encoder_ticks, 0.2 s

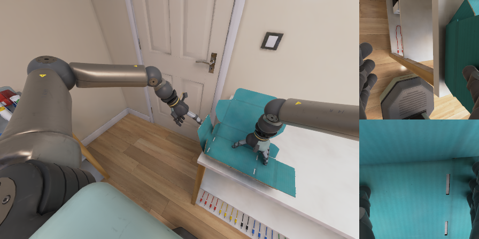R joints 106 11 -126 82 -58 12 -107, 615 -81 819, 13 -2 -99, -2 -100 2, 126, tips 0 -75 145, 23 74 147, 0 74 147, -23 74 146. L joints 109 61 -118 106 -45 12 -135, 586 239 900, 29 -44 -85, -13 -90 43, 117, tips 0 68 145, 23 -66 146, 0 -66 146, -23 -66 147. Torso joints 659. Base. Head 29 43. Camera 125 43 1391, 63 36 -69, 49 -87 0
3250,2169,613,2984,1391,2182,833,126,0,-75,145,23,74,147,0,74,147,-23,74,146,3290,2739,710,3252,1531,2186,513,117,0,68,145,23,-66,146,0,-66,146,-23,-66,147,659,0,0,2048,2383,2542

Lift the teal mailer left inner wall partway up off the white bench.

3239,2161,605,2978,1394,2174,832,117,0,-68,148,23,74,147,0,74,147,-23,61,151,3385,2730,711,3293,1396,2150,635,118,0,69,144,23,-65,147,0,-66,147,-23,-66,147,661,0,0,2048,2383,2542
